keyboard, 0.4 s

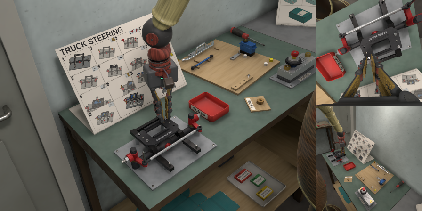R -29 664 820, 0 100 0, -95 0 -32, 13. Base. Camera 1621, -4 61 79, 100 7 0

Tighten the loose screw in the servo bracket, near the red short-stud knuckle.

> a2 s2 q34 x5
